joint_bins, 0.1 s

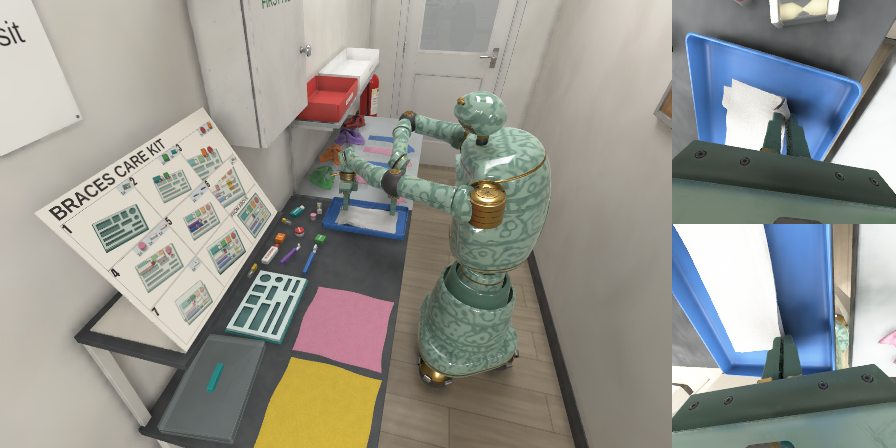R joints 107 33 -104 126 -118 73 -106, 399 -45 32, -1 28 -96, 0 -96 -28, 2. L joints 98 -21 -91 28 118 -121 92, 595 -41 26, -3 27 -96, 2 -96 -27, 8. Torso joints 194. Base. Camera 329 1195 887, 20 -77 -60, -97 -25 0

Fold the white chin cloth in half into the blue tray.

128 128 128 128 128 128 128 2 128 127 127 129 127 127 130 13 128 128 128 128
